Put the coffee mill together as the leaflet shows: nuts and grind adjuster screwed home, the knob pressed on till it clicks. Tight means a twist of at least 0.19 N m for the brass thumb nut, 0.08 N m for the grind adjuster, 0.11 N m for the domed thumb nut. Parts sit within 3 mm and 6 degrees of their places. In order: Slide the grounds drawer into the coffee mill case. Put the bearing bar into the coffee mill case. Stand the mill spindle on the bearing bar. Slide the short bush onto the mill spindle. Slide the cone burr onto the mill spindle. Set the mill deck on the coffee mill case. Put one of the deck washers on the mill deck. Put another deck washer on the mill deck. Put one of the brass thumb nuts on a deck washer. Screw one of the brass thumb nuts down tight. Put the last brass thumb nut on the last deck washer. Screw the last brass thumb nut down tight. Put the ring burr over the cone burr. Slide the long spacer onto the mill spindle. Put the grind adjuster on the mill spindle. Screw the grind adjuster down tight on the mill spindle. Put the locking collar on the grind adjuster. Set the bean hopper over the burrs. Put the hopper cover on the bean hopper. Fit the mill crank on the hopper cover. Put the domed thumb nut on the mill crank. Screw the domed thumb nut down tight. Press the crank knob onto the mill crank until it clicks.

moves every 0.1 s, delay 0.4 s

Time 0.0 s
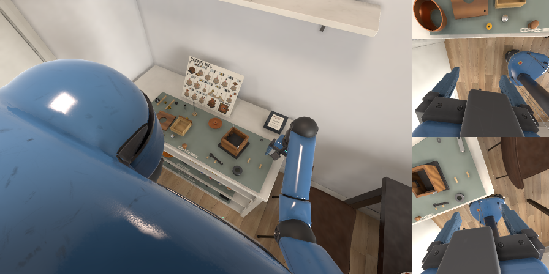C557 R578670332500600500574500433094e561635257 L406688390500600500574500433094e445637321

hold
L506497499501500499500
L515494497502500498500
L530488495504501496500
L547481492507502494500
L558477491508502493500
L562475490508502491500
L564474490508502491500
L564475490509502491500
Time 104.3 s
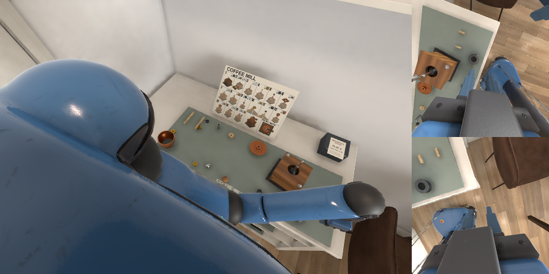C557 R632679228516597520580500440028e549652206 L599658274520598499464506407028e516638277

L460525541499480503500
L458524541499481503500
L456522540499481504500
L455521539499481504500
L455521538500482503500
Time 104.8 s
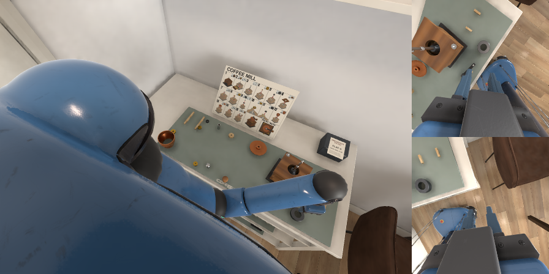C557 R632679228516597521580500440028e550652206 L586666289517599504488506401039e505644281

L454521537500483502500
L452520536499484502500
L451519534499484502500
L450518532499484502500
L448518530499484502500
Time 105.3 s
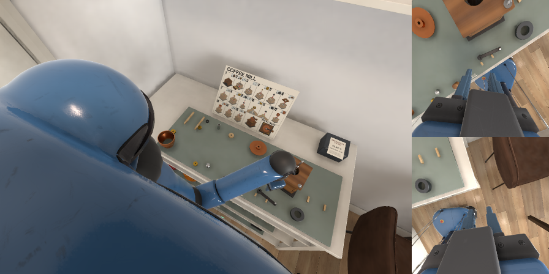C557 R632679228516597521580500440028e550652206 L558680313509599506527503404039e481651283

L447519528499485502500
L446519526499485502500
L446519525499484502500
L445519523498484502500
L445519520498484502500
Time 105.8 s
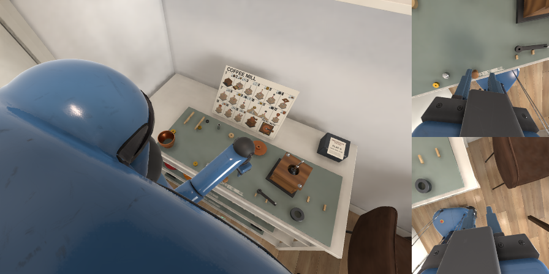C557 R632679228516597521580500440028e550652206 L530691331504600505556501417039e468652277

L448518517499484502500
L454517515499486501500
L467512511499490501500
L480507507500494501500
L491503504
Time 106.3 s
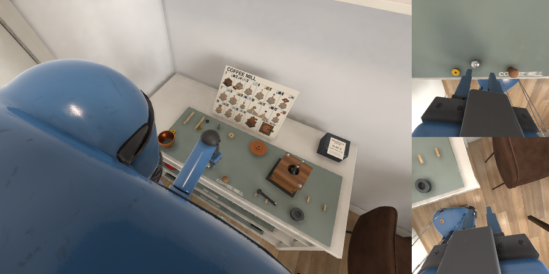C557 R632679228516597521580500440028e550652206 L503701342501600501576500435039e465651271

hold
hold
hold
hold
hold
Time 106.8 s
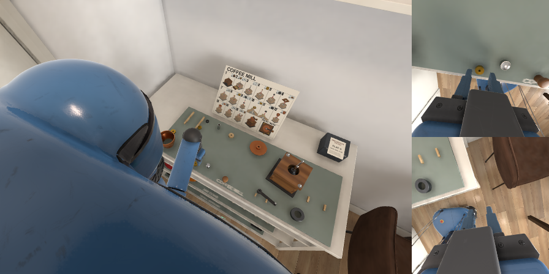C557 R632679228516597520580500440028e550652206 L487707347501600500586500449039e467651269

L500500501
hold
hold
hold
L499503500
L499508499
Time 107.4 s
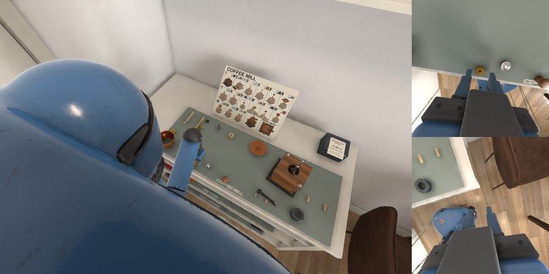C557 R632679228516597520580500440028e550652206 L487707347500600500586500449039e467651270

L499514498
L499518498500499500500
L499515499
L500510500
hold
L500501500
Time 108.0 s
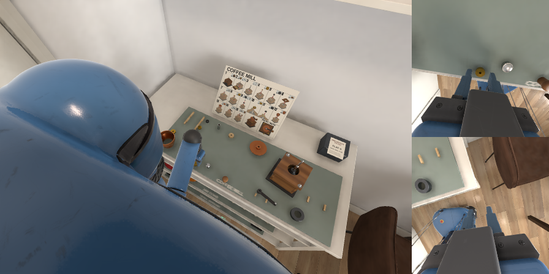C557 R632679228516597520580500440028e550652206 L486711347500600500586500449039e467651269

L500500500500500500480
hold
hold
hold
hold
hold
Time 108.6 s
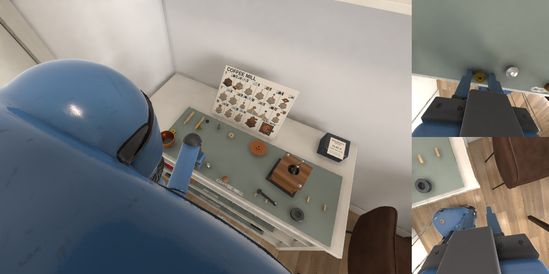C557 R632679228516597520580500440028e550652206 L486715347500600500586500450039e467651269

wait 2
L499499500500500500495
L500496500
L500493500
L500489500
L500486500
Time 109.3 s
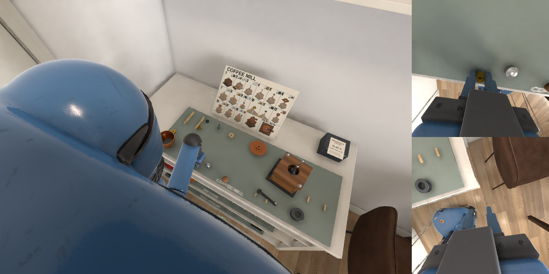C557 R632679228516597520580500440028e550652206 L486715347500600500586500450023e467651269

L500488499
L500493500
L500497500
hold
hold
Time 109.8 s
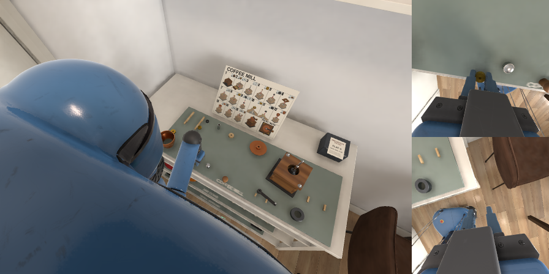C557 R632679228516597520580500440028e550652206 L486709347500600500586500450023e467651269

L508497500500496500500
L518493500500490500500
L534488501500482500500
L548485501499474500500
L556483500499469500500
L560483500500467499500
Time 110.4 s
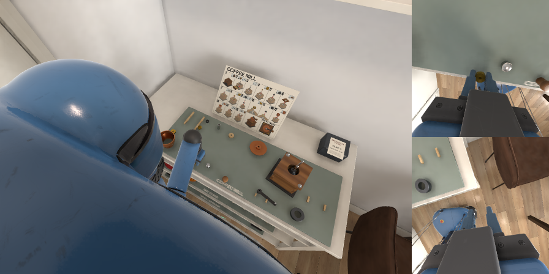C557 R632679228516597520580500440028e550652206 L489708347500600500589500454023e467651270

L562483500500466499500
L562483500499466499500
L562483501499466499500
L562482501500466499500
L562482501500466499500
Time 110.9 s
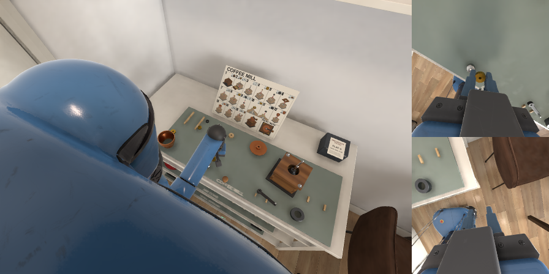C557 R632679228516597520580500440028e550652206 L517699347499600500600501507023e473651284

L562482501500466499500
L562482500500466499500
L561483500500466499500
L562484501500466499500
L561485501500466499500
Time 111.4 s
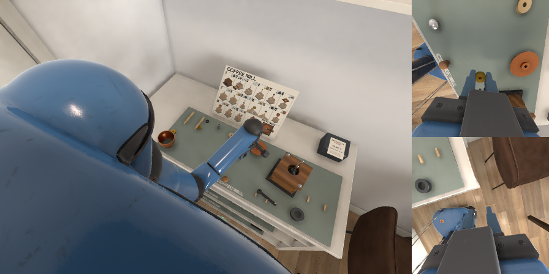C557 R632679228516597520580500440028e550652206 L552690348500600500575500566023e494646299

L558488501500468499500
L552491501500472499500
L538494501501479499500
L522496501501487499500
L509498500500494499500
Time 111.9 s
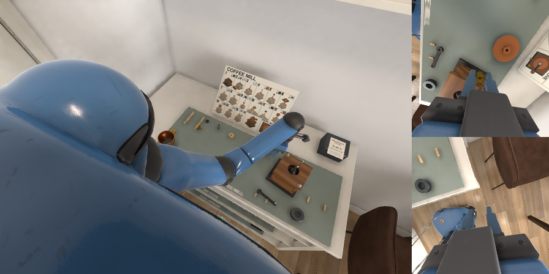C557 R632679228516597520580500440028e550652206 L583682348500600500525500597023e515634307

L502499500
hold
hold
L500505500
L500509500
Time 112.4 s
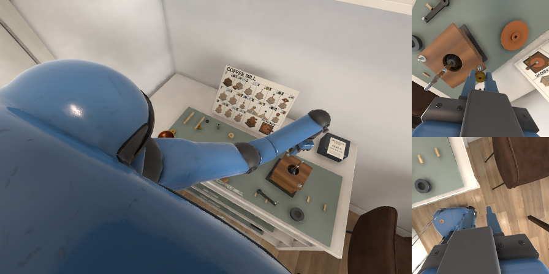C557 R632679228516597520580500440028e549652206 L600679348501600500491500600023e529621310

L499511500
L499512500
L499511500
L500508500
L500506500
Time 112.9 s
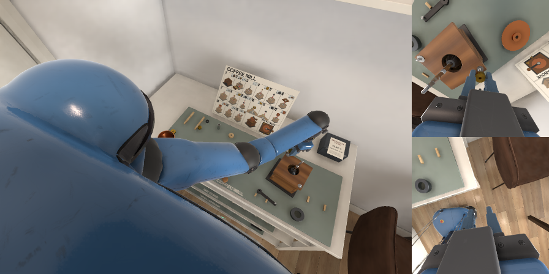C557 R632679228516597520580500440028e550652206 L600682348501600500491500600023e529621310

L500507500500504501500
L500503501500524501500
L500501501500545500500
L500501501500555499500
L500501501500557499500
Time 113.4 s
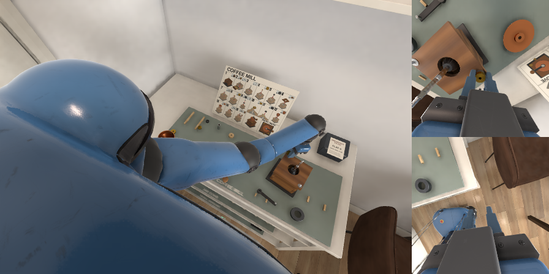C557 R633679228516597521580500440028e550652206 L600687348501600500492500600023e530620311

L500501501500556500500
L501501501500556500500
L501501501500557500500
L501501501500557500500
L501501501500556500500
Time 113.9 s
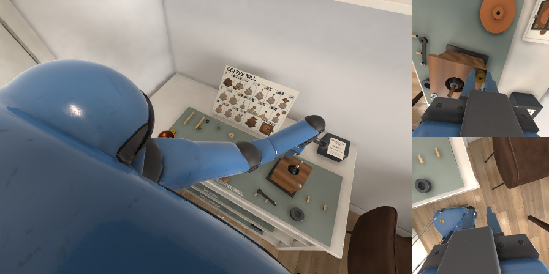C557 R632679228516597520580500440028e550652206 L600687348500600500573500569023e530620311

L501501501500556500500
L501501501500557500500
L501501501500557500500
L501501501499556500500
L501501501499556500500
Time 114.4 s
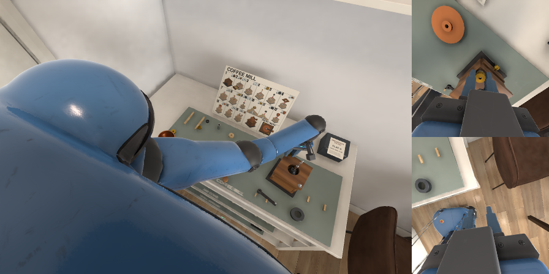C557 R633679228516597521580500440028e550652206 L601687348500600499595500468023e531619311

L501501501500557499500
L500501501500557499500
L500501501500557500500
L500501501500557500500
L500501500500556500500
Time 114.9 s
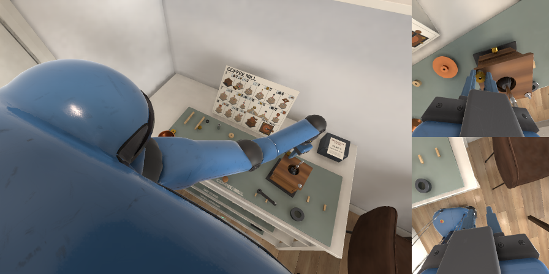C557 R633679228516597521580500440028e550652206 L601687348499600499527499404023e531618312

L500501501500556500500
L500501501500557500500
L500501501500557500500
L500501501500556500500
L500501501500556500500
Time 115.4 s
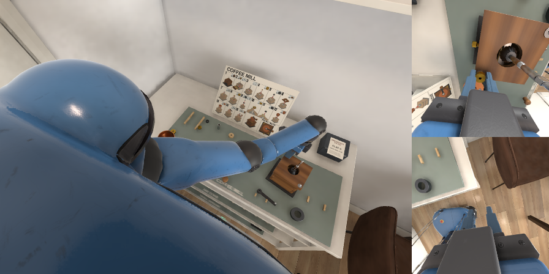C557 R632679228516597520580500440028e550652206 L600687348499600500420499440023e531619311

L500501501500557500500
L500501501500553500500
L500501501500532500500
L500501501500511500500
hold
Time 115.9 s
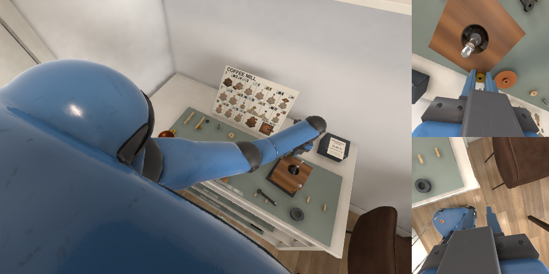C557 R632679228516597520580500440028e550652206 L600687348499600501409499542023e530620311

hold
L500501501500500500510
L500501501500500500508
hold
hold
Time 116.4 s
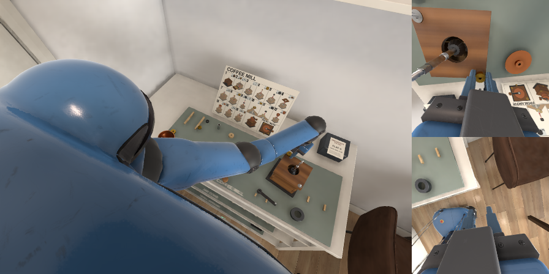C557 R632679228516597520580500440028e550652206 L600687348500600501433499574023e530620311

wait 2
L500500500500496500500
L500499500500477500500
L500498500500457500500
L500499500500448500500
L500500500500446500500
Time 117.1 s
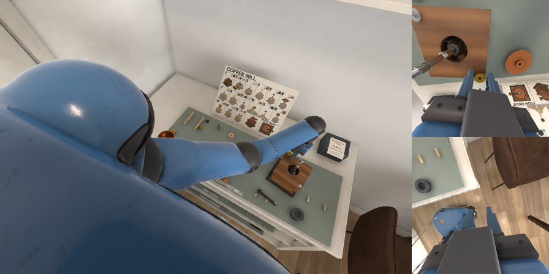C557 R632679228516597520580500440028e550652206 L600688348500600501432499574031e530620310

L500500500500446500500
L500499500500446500500
L499499500500446500500
L499499500500446500500
L500500499500447500500
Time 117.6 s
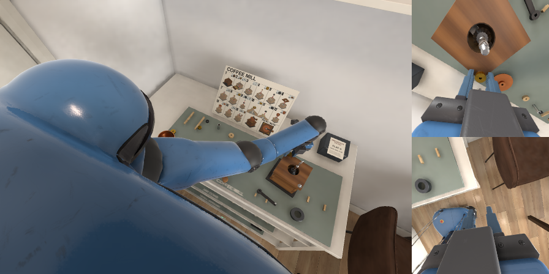C557 R632679228516597520580500440028e550652206 L600688348499600500401499486031e531619311

L500500499500447500500
L500500500500446500500
L500499500500446500500
L500499500500446500500
L500500500500446501500
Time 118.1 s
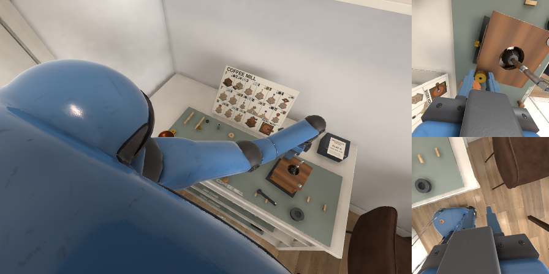C557 R632679228516597520580500440028e550652206 L600688348499600500462499408031e531619311

L500500500500447501500
L500499500500447500500
L500500499500446500500
L500500500500446500500
L500499500501446500500
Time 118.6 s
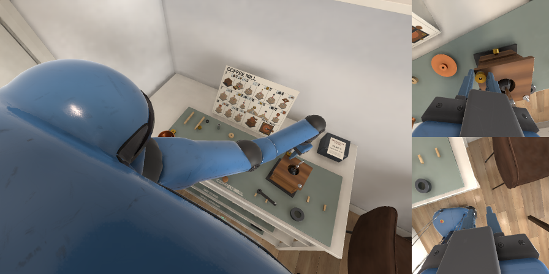C557 R632679228516597520580500440028e550652206 L600687348499600499561500420031e531619311

L500500500501446500500
L500500499500447500500
L500500500500447500500
L500500500500446500500
L500500500500446500500
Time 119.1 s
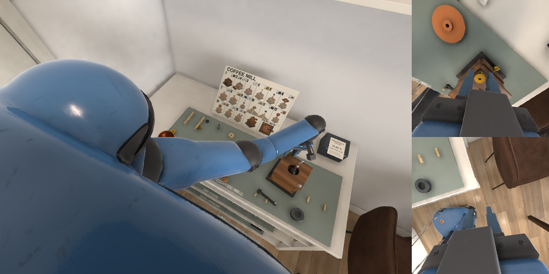C557 R632679228516597520580500440028e550652206 L600687348500600500600500502031e530619311

L499500500500446500500
L499499500501450500486
L500499500501470500500
L500500500500490500500
hold
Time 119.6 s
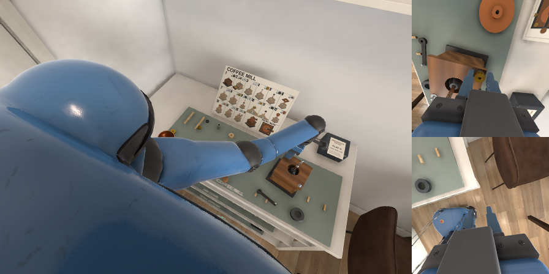C557 R632679228516597520580500440028e550652206 L600688348500600500539500592031e530620311

hold
hold
L500500501500504500494
L500500501500523499500
L500500501500544499500
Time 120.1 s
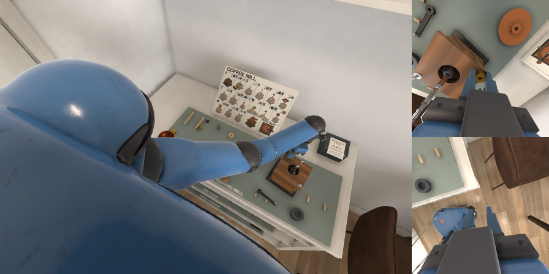C557 R632679228516597520580500440028e550652206 L600687348500600500513500599022e530620311

L500500501500553500500
L500500501500555500500
L500500501500554500500
L500500501500554500500
L500500501500555500500
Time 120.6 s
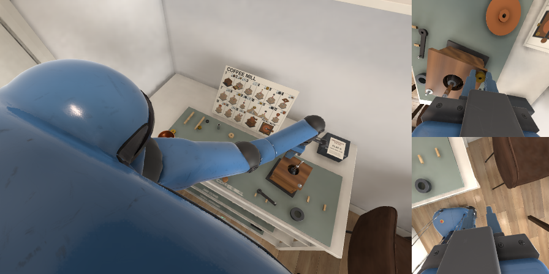C557 R632679228516597520580500440028e550652206 L600687348500600499563500577022e530620311

L500500501500555500500
L500500501500555500500
L500500501500555500500
L500500501500555500500
L500500501499555500500
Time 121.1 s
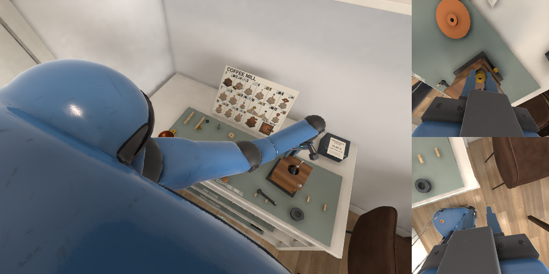C557 R632679228516597520580500440028e550652206 L600688348500600499600500495022e530620311

L500500501499554500500
L500500501500554500500
L500500501500554500500
L500500501500554500500
L500500501500554500500
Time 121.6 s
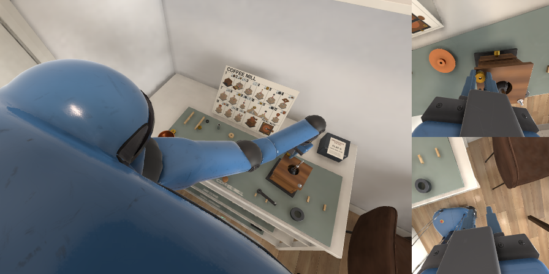C557 R632679228516597520580500440028e550652206 L600688348499600499546500411022e531619311

L500500501500554500500
L500500501499554500500
L500500501499554500500
L500500501500554500500
L500500501500554500500
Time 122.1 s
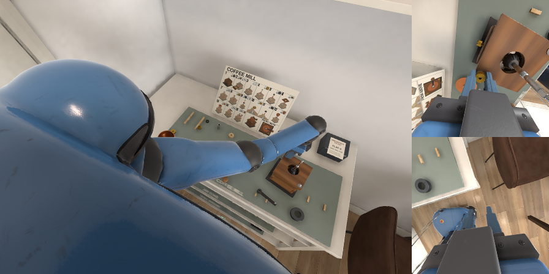C557 R632679228516597520580500440028e550652206 L600688348499600500438500422022e531619311

L500500501500554500500
L500500501500553499500
L500500501500553499500
L500500501500550500510
L500500501500531500508
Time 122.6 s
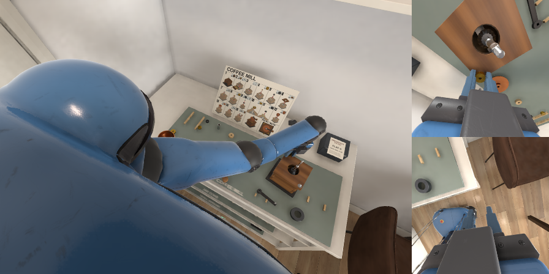C557 R632679228516597520580500440028e550652206 L600688348499600501401499515022e531619311

L500500501500510500500
hold
hold
hold
hold
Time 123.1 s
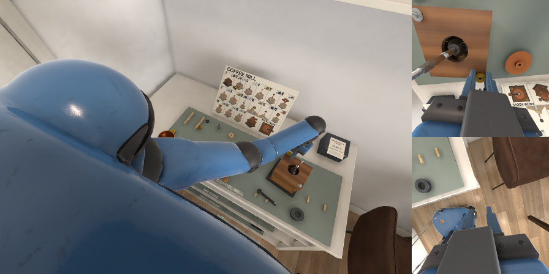C557 R632679228516597520580500440028e550652206 L600688348500600501433499574022e530620311

L500500499
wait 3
L500499500500477500500
L500499500500454500500
L500500500500447500500
L499500500500447500500
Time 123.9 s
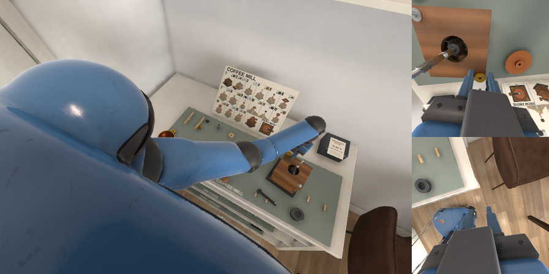C557 R632679228516597520580500440028e550652206 L600688348500600501433499574030e530620311

L499499500501447500500
L500500500501446500500
L500500500500446500500
L500499500500446500500
L500499500500446500500
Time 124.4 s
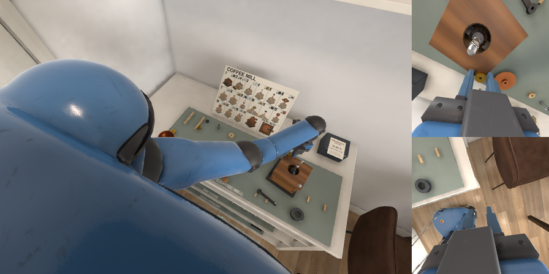C557 R632679228516597520580500440028e550652206 L600688348499600500400499497030e530619311

L500500499500446500500
L500500500500447500500
L500500500500447500500
L500499500500446500500
L500499499500446500500
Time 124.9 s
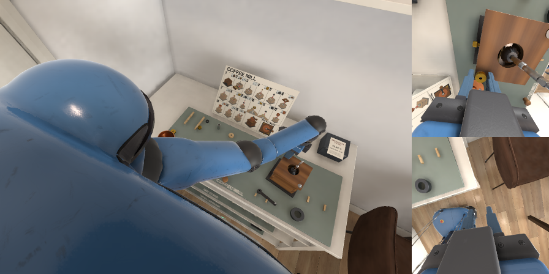C557 R632679228516597520580500440028e550652206 L600688348499600500453499412030e531619311

L500500499500446500500
L500500500500446500500
L500500500500447500500
L500500500500447500500
L500500500500446500500
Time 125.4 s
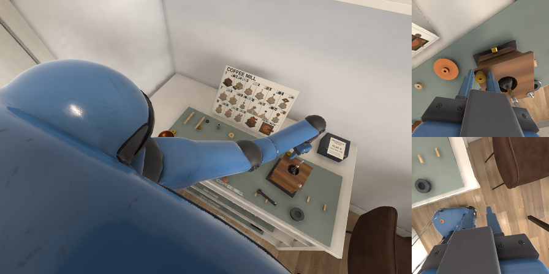C557 R632679228516597520580500440028e550652206 L600688348499600499543500410030e531619311

L500499500500446500500
L500499500500446500500
L499500500500446500500
L499500500500447500500
L500500500500447500500
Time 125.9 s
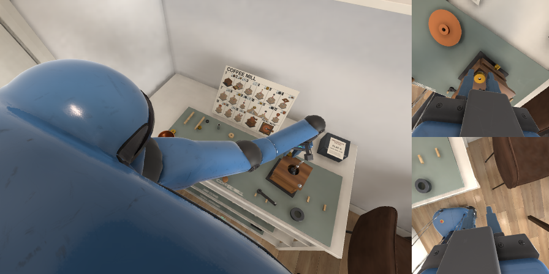C557 R632679228516597520580500440028e550652206 L601688348500600499600500492030e531619311

L500500500500446500500
L500500500501450500486
L500500500501469500500
L500499499500490500500
hold
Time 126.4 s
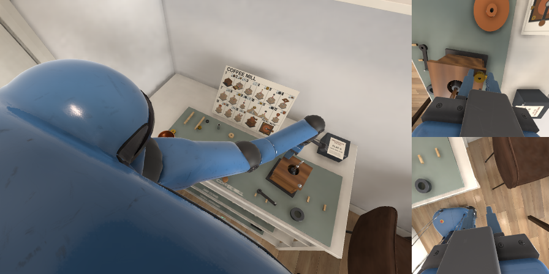C557 R632679228516597520580500440028e550652206 L600688348501600499558500582030e530620311

hold
L500500501
L500500501500504500500
L500500501500523500493
L500500501500544500504
